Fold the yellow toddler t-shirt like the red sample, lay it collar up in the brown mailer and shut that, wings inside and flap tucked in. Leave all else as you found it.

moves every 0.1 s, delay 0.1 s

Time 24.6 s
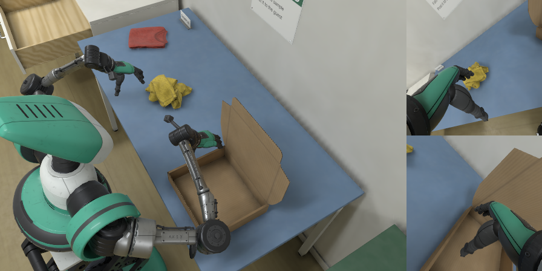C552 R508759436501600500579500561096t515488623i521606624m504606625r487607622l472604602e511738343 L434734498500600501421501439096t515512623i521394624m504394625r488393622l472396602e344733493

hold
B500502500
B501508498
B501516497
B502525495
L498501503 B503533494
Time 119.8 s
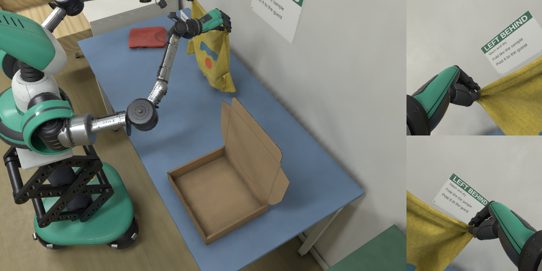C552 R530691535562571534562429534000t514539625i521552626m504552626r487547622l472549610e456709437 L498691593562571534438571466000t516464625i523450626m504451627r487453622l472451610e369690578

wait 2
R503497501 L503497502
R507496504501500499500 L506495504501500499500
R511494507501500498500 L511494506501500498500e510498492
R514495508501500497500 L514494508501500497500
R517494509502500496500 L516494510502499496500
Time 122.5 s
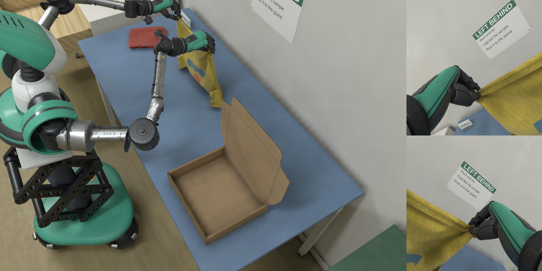C552 R512711525553579529570439538000t514539625i521552626m504552626r487547622l472549610e458718422 L480711584553579530431561461000t516464625i523450626m504451627r487453622l472451610e356693587

R484512490498500504500 L483513490498500504500
R484513491498500504500 L484512491498500504500
R484513491497500504500 L485513491498500504500
R485514491497500504500 L485514491498500504500
R485514491498500504500 L484514491497500504500
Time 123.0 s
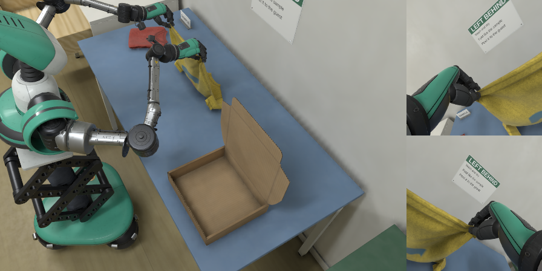C552 R504718521548584526573445540000t514539625i521552626m504552626r487547622l472549610e457720417 L472718579548583527427555459000t516464625i523450626m504451627r487453622l472451610e351694589

R485514492498500504500 L484514492497500505500
R485514491497500504500 L485514492498500505500
R487513492498500504500 L487513492498500504500e494498501
R488512493498500503500 L488512493498500503500e495500501
R491508495499500502500 L491508495499500502500e495499501
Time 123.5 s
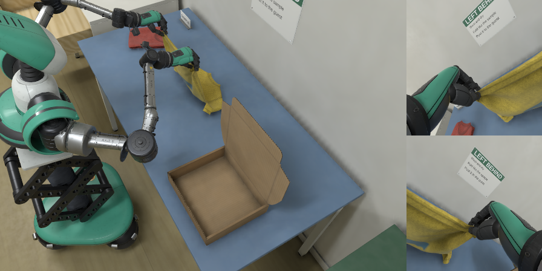C552 R498725517543587524576451542000t514539625i521552626m504552626r487547622l472549610e457722414 L465724575543587524424549457000t516464625i523450626m504451627r487453622l472451610e348695590

R494507497499500502500 L493507497499500502500e497501501
R497502498 Le500501500
R498502499499500501500
hold
L500499500
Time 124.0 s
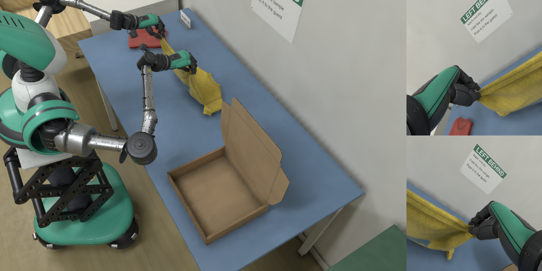C552 R495727516541588523578453542000t514539625i521552626m504552626r487547622l472549610e456722413 L463727574541588523423547457000t516464625i523450626m504451627r487453622l472451610e347695590

hold
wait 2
R500499500 L499500499
hold
hold
R499499500
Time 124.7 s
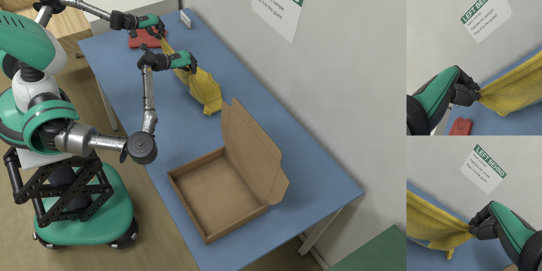C552 R495727516541588523577453542000t514539625i521552626m504552626r487547622l472549610e456722413 L463727574541588523423547457000t516464625i523450626m504451627r487453622l472451610e347695590

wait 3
R496503498 L497503498500500501500
R492507495499500502500e499499494 L493506495499500502500
R488511492498500503500e498499492 L487511493498500503500
R485513490498500503500 L484514491498500503500
R482517489498500504500 L482517490498500504500
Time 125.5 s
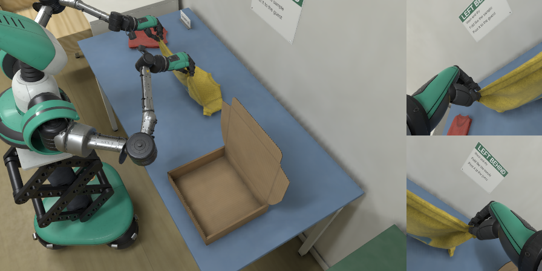C552 R492730514539589522578455543000t514539625i521552626m504552626r487547622l472549610e456722411 L460730572539590522422544456000t516464625i523450626m504451627r487453622l472451610e346695591

R481519489497499505500 L481519490498500505500
R481520489497500505500 L481520490497501505500
R481520489497500505500 L481520489497501505500
R481520489497500505500 L481520489497500505500
R481520489497500505500 L481520489498500505500e493502502
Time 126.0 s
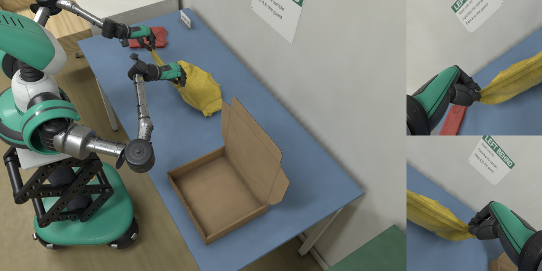C552 R483739509532593518581463545000t514539625i521552626m504552626r487547622l472549610e454725406 L450739567532593518419537455000t516464625i523450626m504451627r487453622l472451610e342698593

R481520489497500504500 L481520490498500505500
R482521489497500505500e497502491 L481520490497500505500
R482520489497500505500 L481520490497500505500
R482520490498500505500 L482521490497500505500
R481521490497500505500 L482522489498500505500
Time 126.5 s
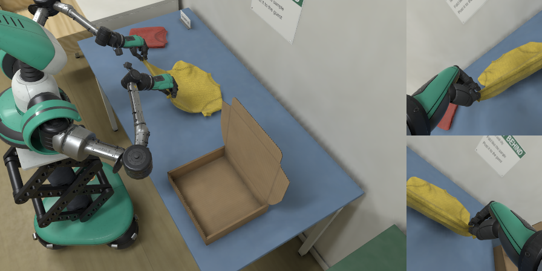C552 R473750503525596514584472547000t514539625i521552626m504552626r487547622l472549610e453727402 L441750562525596514416528454000t516464625i523450626m504451627r487453622l472451610e338700593

R482522490497500505500 L482521490498500505500
R482522490497500504500 L482521490497500505500
R483522489497500504500 L482522490497500505500
R483521490497500505500 L482522490497500505500
R483522490497499505500 L483522490497500505500e497504502
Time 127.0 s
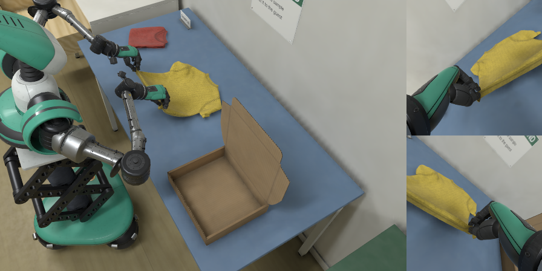C552 R463763498516598509586481548000t514539625i521552626m504552626r487547622l472549610e450731398 L430763556516598509414518452000t515464625i523450626m504451627r487453622l472451610e336705595

R483523490497499505500 L483522491497500505500e499502500
R484523490497500505500 L483522491498500505500e498505502
R484523491498500505500 L484522491498500505500e501506501
R484524492497500505500e498505496 L484524491497500505500
R485524492497500504500 L485524491497500504500
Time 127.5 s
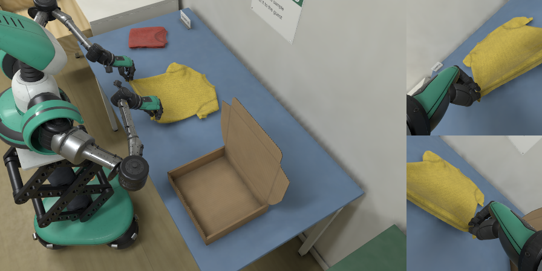C552 R455773493509600505587490549000t514539625i521552626m504552626r487547622l472549610e449734395 L422773552508600505413509452000t515464625i523450626m504451627r487453622l472451610e336707595

R486523492498500504500 L486524492498500504500
R487523492498500504500 L487523493498500504500
R490520493498500503500 L489519494498500503500
R492516495498500503500 L492515496498500502500
R494510497 L494511497499500502500
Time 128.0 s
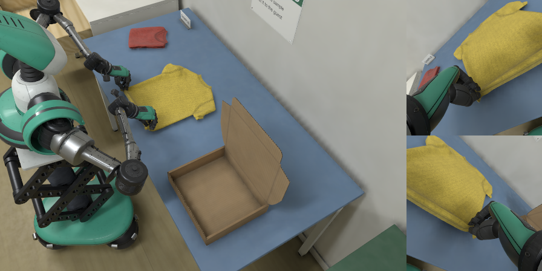C552 R447786489501600501587499549000t514539625i521552626m504552626r487547622l472549610e447738393 L415786548501600500412501452000t515464625i523450626m504451627r487453622l472451610e337712595

R497505499
L499502499
R500500500
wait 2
Rt502516494i499490496m500497498r500502500l500502500 Lt501483494i498508497m500504497r500497500l500497500
R500501500t501503498i500502499m500506499r499511501l498509501 Lt500496498i499496500m500492500r500493500l499490501
